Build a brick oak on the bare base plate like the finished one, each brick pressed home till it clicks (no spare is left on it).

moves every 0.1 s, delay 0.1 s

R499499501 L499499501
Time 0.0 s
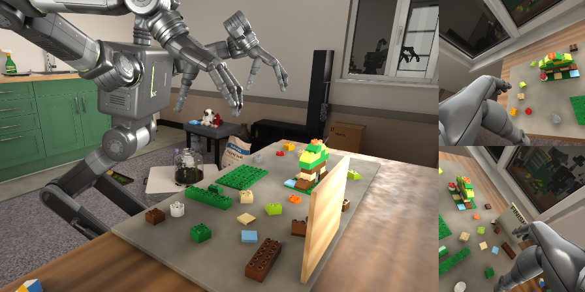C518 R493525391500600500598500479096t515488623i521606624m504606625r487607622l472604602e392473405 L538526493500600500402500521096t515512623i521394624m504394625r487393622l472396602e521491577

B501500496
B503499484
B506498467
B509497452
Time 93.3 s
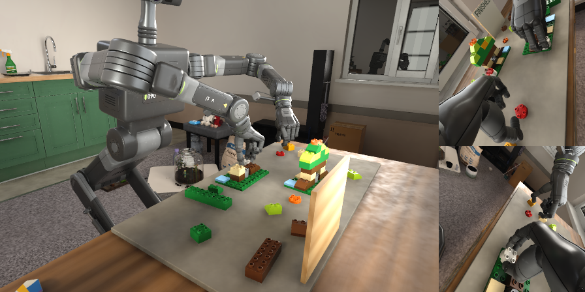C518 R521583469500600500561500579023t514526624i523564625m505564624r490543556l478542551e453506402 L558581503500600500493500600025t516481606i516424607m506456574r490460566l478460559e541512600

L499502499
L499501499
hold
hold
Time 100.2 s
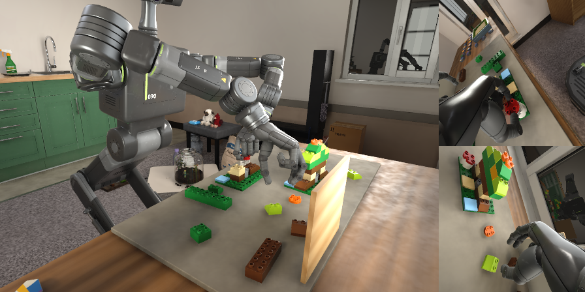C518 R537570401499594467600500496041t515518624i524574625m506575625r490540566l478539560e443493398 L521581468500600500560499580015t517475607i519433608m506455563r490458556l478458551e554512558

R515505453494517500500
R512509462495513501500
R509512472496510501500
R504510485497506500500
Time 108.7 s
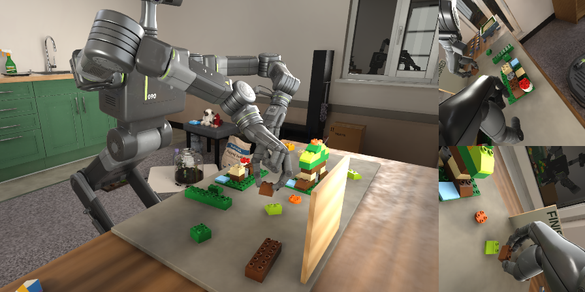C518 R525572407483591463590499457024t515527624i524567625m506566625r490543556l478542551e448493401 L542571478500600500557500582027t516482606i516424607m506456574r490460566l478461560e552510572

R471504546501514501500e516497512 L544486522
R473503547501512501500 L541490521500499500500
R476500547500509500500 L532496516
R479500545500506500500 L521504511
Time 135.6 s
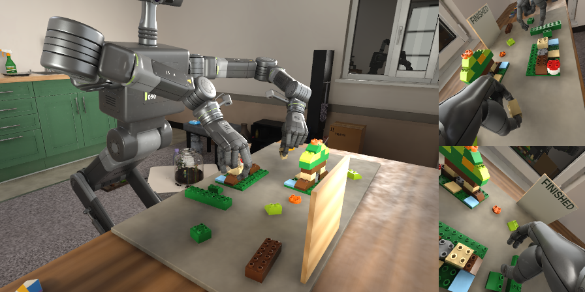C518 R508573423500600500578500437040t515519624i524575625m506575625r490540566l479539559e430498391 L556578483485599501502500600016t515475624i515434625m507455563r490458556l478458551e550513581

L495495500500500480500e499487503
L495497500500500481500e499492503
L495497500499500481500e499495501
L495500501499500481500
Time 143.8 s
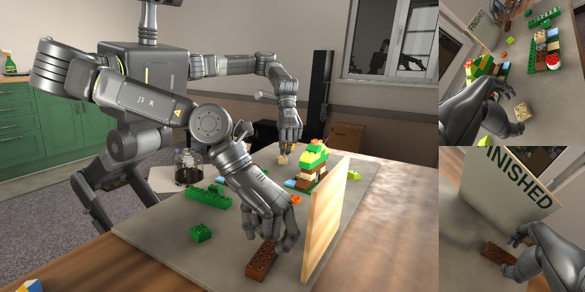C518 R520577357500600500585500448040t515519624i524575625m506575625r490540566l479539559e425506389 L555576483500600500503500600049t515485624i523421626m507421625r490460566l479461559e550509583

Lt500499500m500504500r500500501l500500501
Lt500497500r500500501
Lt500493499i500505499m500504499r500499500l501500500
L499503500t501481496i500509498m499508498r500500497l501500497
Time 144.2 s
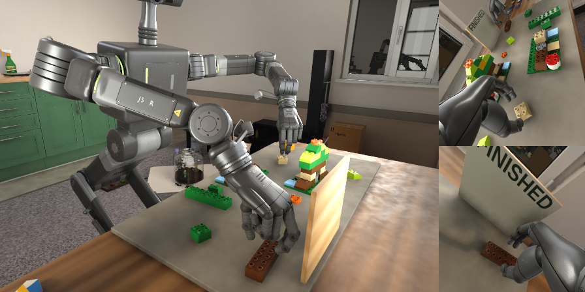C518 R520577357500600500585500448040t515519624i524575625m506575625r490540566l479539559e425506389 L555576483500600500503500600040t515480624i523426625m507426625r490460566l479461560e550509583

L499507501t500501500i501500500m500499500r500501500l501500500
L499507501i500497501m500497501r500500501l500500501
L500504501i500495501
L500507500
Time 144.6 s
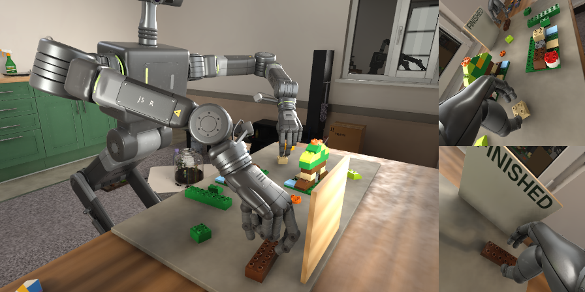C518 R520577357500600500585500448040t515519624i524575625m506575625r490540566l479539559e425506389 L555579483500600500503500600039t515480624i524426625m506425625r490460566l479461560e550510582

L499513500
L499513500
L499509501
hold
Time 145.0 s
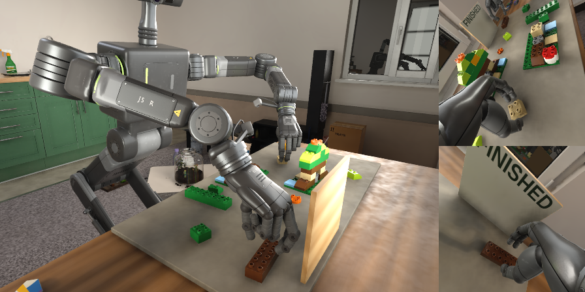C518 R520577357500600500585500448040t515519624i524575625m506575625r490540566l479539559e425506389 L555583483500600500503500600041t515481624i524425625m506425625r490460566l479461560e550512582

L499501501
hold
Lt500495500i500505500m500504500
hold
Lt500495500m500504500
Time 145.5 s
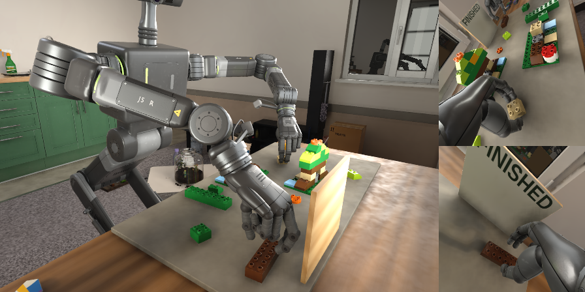C518 R520577357500600500585500448040t515519624i524575625m506575625r490540566l479539559e425506389 L555584483500600500503500600034t515478624i524429625m506428625r490460566l479461560e550512582

Lt500496500i500505500m500504500
Lt500496500m500504500
Lt500499500i500502500m500504500
Lt500497499i500502499m500501499
Lt501483496i499508498m500507498r500500498l500500498
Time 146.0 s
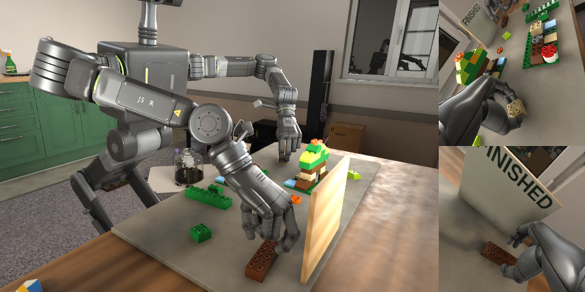C518 R520577357500600500585500448040t515519624i524575625m506575625r490540566l479539559e425506389 L555584483500600500503500600029t515476625i524432626m506432625r490460566l479461560e550512582

Lt503471490i498514496m499512495r500500497
Lt504467487i498516495m499515494l501500497
Li498518495m499516494r500500497
Lt503469488r500500497l501499497
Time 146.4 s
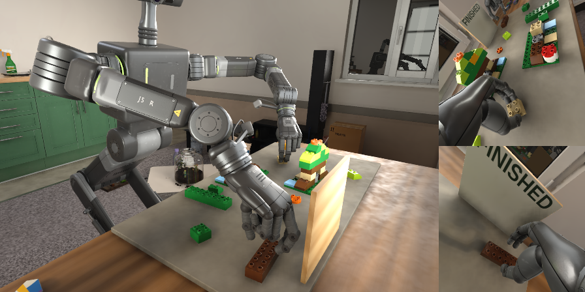C518 R520577357500600500585500448040t515519624i524575625m506575625r490540566l479539559e425506389 L555584483500600500503500600026t515473624i523432625m506432625r490460563l479461557e550512582

Li498518494
Lr500500497l500500498
Ll500500498
hold
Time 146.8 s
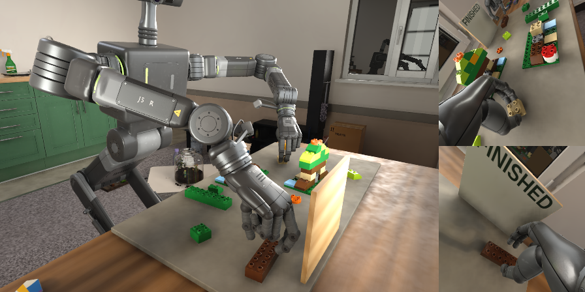C518 R520577357500600500585500448040t515519624i524575625m506575625r490540566l479539559e425506389 L555584483500600500503500600026t515473624i524433625m506432625r490460559l479460554e550512582

L499494500r500499497l500499498
L497487499500498500500e500492500
L488480494500491500500
L476477488501483500500r499499499l500499499
L467479481501477500500e505496483
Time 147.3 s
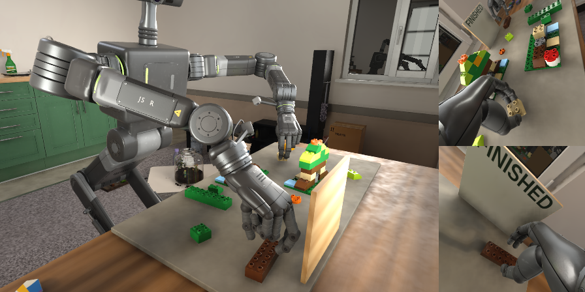C518 R520577357500600500585500448040t515519624i524575625m506575625r490540566l479539559e425506389 L552579482500600500495500600026t515473624i524433625m506432625r490459557l479459552e550508581

L466484477500473500500e507510474
L466488473500470500500r500499499e509516460
L466490468499467500500
L464492466499467500500
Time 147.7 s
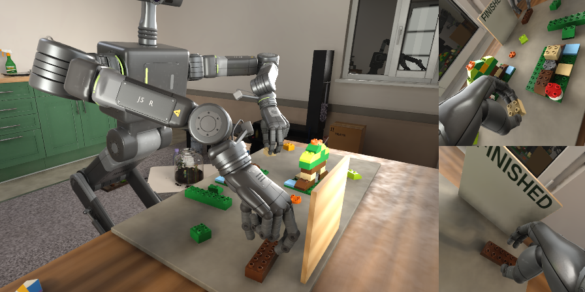C518 R520577357500600500585500448040t515519624i524575625m506575625r490540566l479539559e425506389 L539573472500600501459499591025t515473624i524433625m506432625r490458556l478458551e553512566

L462493466499468500500
L466498472500473500500e495503430
L475505480500480500500
L486509490500487500500
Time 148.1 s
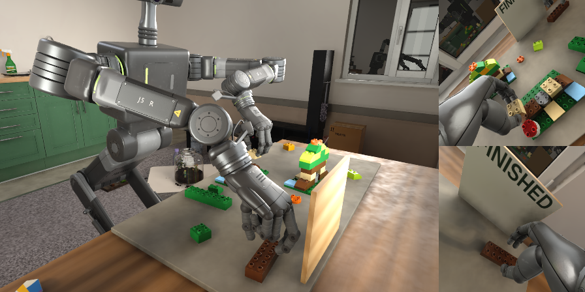C518 R520577357500600500585500448040t515519624i524575625m506575625r490540566l479539559e425507389 L525572459500600500426500567025t515473624i524433625m506432625r490458556l478458551e552514539

L494508497500493500500
L498506501500496500500
hold
L499501501
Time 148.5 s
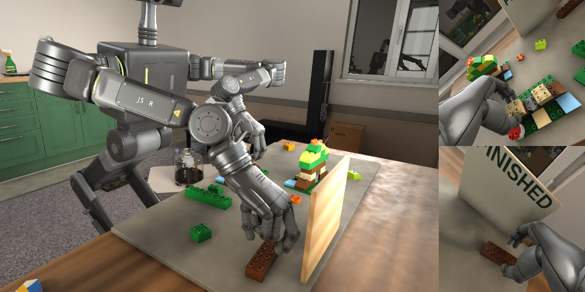C518 R520577357500600500585500448040t515519624i524575625m506575625r490540566l479539559e425507389 L522575458500600500420500560025t515473624i524433625m506432625r490458556l478458551e551516535

hold
L500500501
hold
hold
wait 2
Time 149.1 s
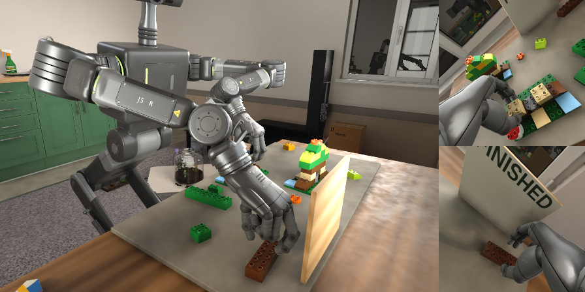C518 R520577357500600500585500448040t515519624i524575625m506575625r490540566l479539559e425507389 L522575458500600500420500560025t515473624i524433625m506432625r490458556l478458551e551517535

hold
L500499502
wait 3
R500503501 L501499500500499500500
R499508501 L502499499500498500500
R499514501 L502500499500498500500
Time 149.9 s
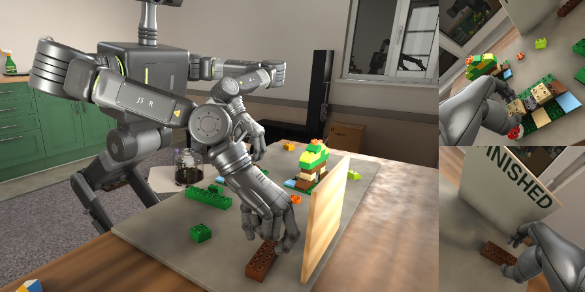C518 R520578357500600500585500448040t515519624i524575625m506575625r490540566l479539559e426508389 L523575458500600500419500559025t515473624i524433625m506432625r490458556l478458551e551517534

R499515501 L501501500
R500513501 L500502501
R500508501t500504500i500497500m500498500 L499503502
R500503501t500506500i500495500m500495500 L499504502
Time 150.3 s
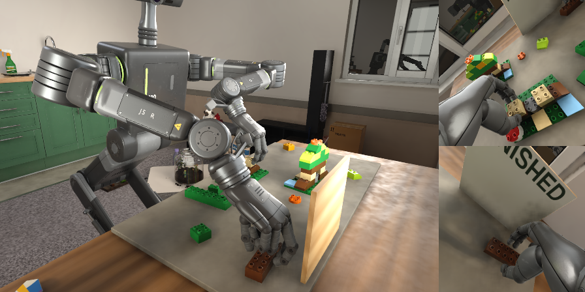C518 R520584357500600500585500448040t515519624i524575625m506575625r490540566l479539559e426510389 L523576457500600500418500558025t515473624i524433625m506432625r490458556l478458551e551517534

Ri500495500 L500505502
Rt500505500i500495500m500495500 L500506502
Rt500504500i500495500m500495500 L500508502
Rt500499500i500498500m500495500 L500510502
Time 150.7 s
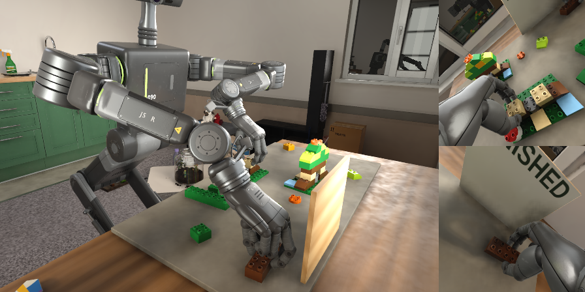C518 R519584357500600500585500448029t515525625i524569626m506570625r490540566l479539559e427511389 L523577457500600500418500558025t515473624i524433625m506433625r490458556l478458551e551518534

Rt500506498i500497499m500498499 L500510502
Rt502520494i499492497m500493497r500500498l500500498
Rt503533489i498486496m499488495r500500497l501500497
Rt504533487i498484495m499485494
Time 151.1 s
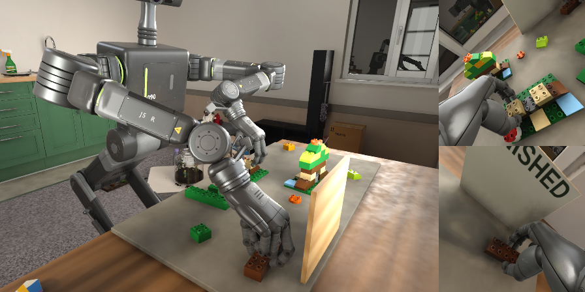C518 R519585357500600500585500448027t515526624i524568625m506568625r490540565l478539558e427511389 L523578457500600499418501558025t515474624i524434625m506433624r490458556l478458551e551519534

Ri498483495r500500497l501501497
Rm500484494r500500497
Rt503531488l500500498
Rr500500497l500500498
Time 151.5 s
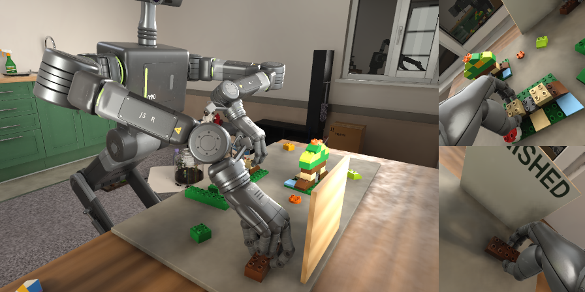C518 R519585357500600500585500448025t515528624i524568625m506568625r490540561l479540555e427511389 L523578457500600499418501558025t515474624i524434625m506434624r490458556l478458551e551519534

R501498501
Rr500501497l500501498
hold
hold
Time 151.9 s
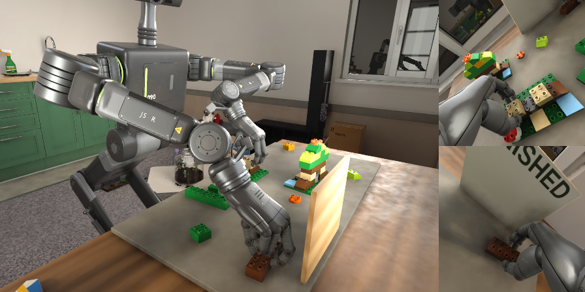C518 R520584357500600500585500448025t515527624i524568625m507568625r490541558l479541553e427511389 L523578457500600499418501558025t515474624i524434625m506434624r490458556l478458551e551519534

R500492501r499501499l500501499 L500503502t502483495i499508498m500507498
R500485504 L499499502t501500500i500501500m500501500
R499478517e493483499 L499498502t500501500i500499500m500499500e500496499
R497475532r500501499l500500499e490478499 L499497502t500501500i500498500m500498500e500495499
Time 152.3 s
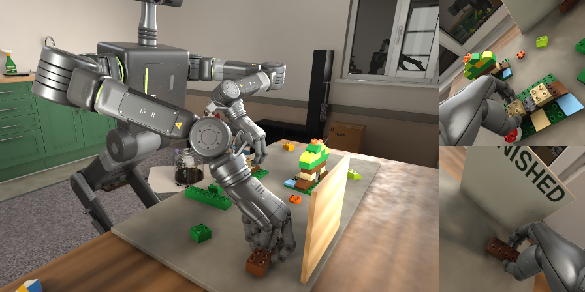C518 R520580359500600500585500448025t515527624i524568625m507568625r490542557l478542552e425508389 L523578457500600500418500558029t515477624i524433625m506433625r490458556l478458551e551518534

R496475545e490478500 L499491502t500501500i500498500m500498500
R496479552500500500500e493481501 L501485504t500502500i500498500m500498500
R498482556 L508482513499502500500t500506500i500494500m500494500r500500503l500501501
R499486557 L516484525500504500500t500504500i500495500m500495500r500501504l501502505
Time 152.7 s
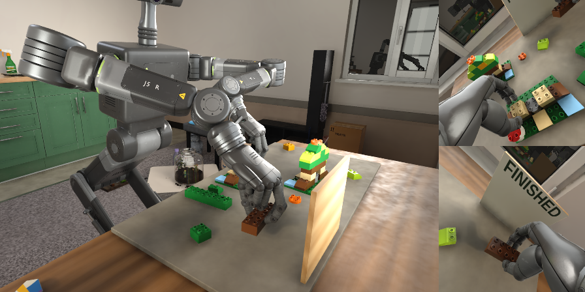C518 R519572379501600500585500448025t515527624i524568625m507568625r490542556l478541551e422499389 L524573459500600500419500559035t515479624i524430625m506429625r490458556l478459551e551515537

R500489558 L524485537500507500500i500496500r500503504l500501504
R500493559500501500500 L528486544500509500500r500501505l500501503e505490566
R500495559500502500500 L529488547500510500500l500500502e500491573
R500497558500502500500 L529490547500510500500r500500504e493493573
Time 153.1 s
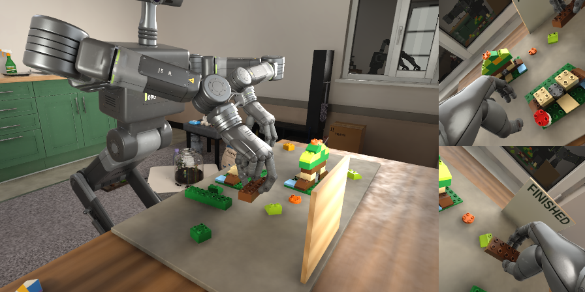C518 R519568402501600500584499446025t515527624i524568625m507568625r490542556l478541551e426496390 L535568475500600500426500567041t515482624i524426625m506426625r490459562l478460556e554511562

R500498558501502500500 L531492546500510500500r500500502l501500502e487497574
R500498558501503500500e530493512 L532494545500511500500r500500502e480499570
R499496558500503500500e533492517 L534499544500511500500r500500502l500500502e476502564
R498494558500503500500e534493518 L535504543500511500500
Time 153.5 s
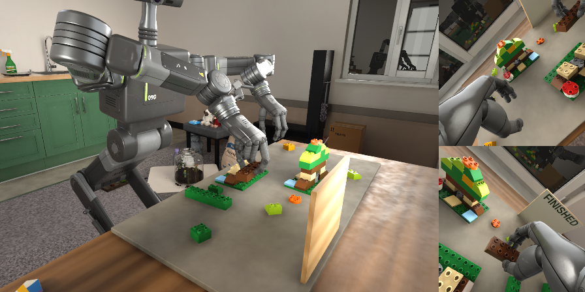C518 R519568425501600500582499443025t515527624i524568625m507568625r490542556l478541551e437493395 L548566493500600500437500578041t515482624i524426625m506426625r490459565l479460558e547510590

R497495557e535494521 L535508542500511500500l500500501
R496497554501502501500 L534509542500510500500
R496502543 L532510541500508499500
R497507531500501500500 L530511539500506499500
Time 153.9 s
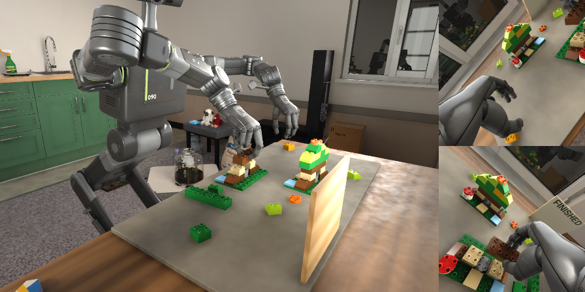C518 R518567447500600500581500441025t515527624i524568625m507568625r490542556l478541551e450492403 L562570510500600499448500585041t515482624i524426625m506426625r490460566l478460559e536512608

R497509517 L523513531501504499500
R498508507 L515513522
R499505501 L507511511
R499503500 L502507505500500500500
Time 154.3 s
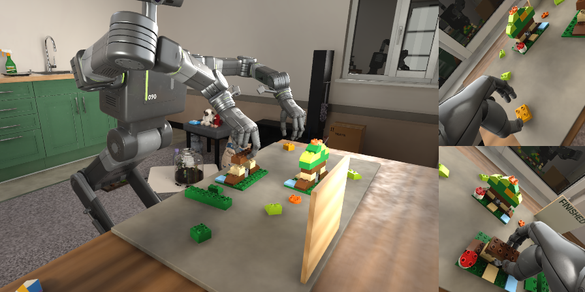C518 R518570451500600500580500441025t515527624i524568625m507568625r490542556l478541551e454494405 L570575520500600500451500587041t515482624i524426625m506426625r490460566l478460559e531514613

L500504501
L499502501
hold
R499499499
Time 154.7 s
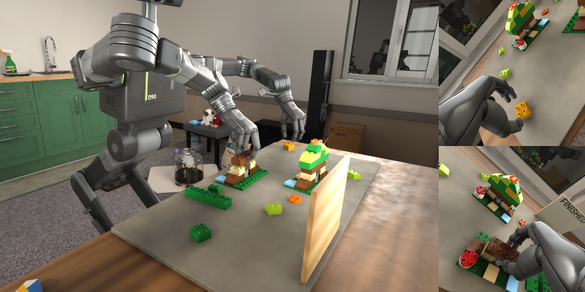C518 R518571451500600500581500441025t515527624i524568625m507568625r490542556l478541551e454494405 L570577520500600500451500587041t515482624i524426625m506426625r490460566l478460559e531514613

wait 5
R497499499 L498498498
hold
hold
hold
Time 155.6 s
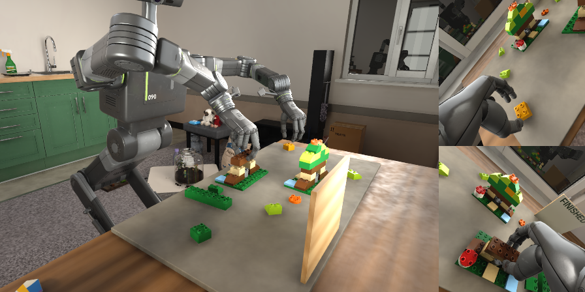C518 R518571451500600500581500441025t515527624i524568625m507568625r490542556l478541551e454494405 L570576519500600500451500587041t515482624i524426625m506426625r490460566l478460559e531514613

R499500500 L499499500
R499501500
R498502500
R498502500
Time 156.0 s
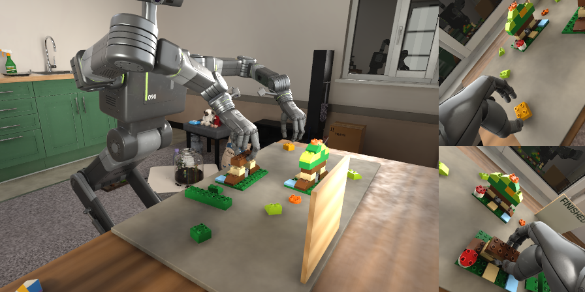C518 R518571451500600500581500441025t515527624i524568625m507568625r490542556l478541551e454495405 L570577520500600500451500587041t515482624i524426625m506426625r490460566l478460559e531514613

R498503500
R499503500
R499504500
R499505499
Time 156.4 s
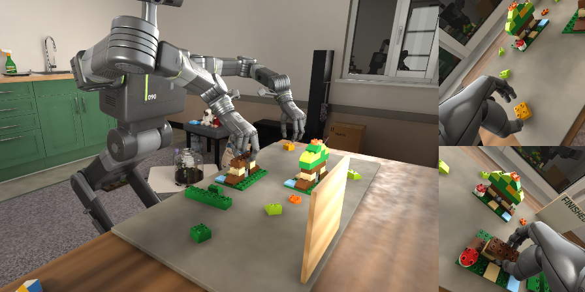C518 R518573451500600500581500441025t515527624i524568625m507568625r490542556l478541551e454496405 L570577520500600500451500587041t515482624i524426625m506426625r490460566l478460559e531514613

R498507499e502502501
R498510499e503502502
R498512499e503505501
R498514499
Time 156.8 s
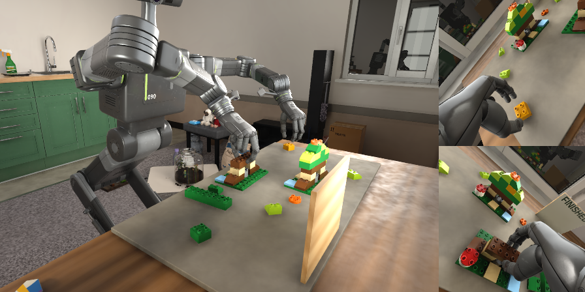C518 R518574451501600500581499441025t515527624i524568625m507568625r490542556l478541551e455496405 L569576520500600500451500587041t515482624i524426625m506426625r490460566l478460559e531514613

hold
R497511499
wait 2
R498504499t501517495i499492498m499492498
R499499500t499500500i500499500m500499500
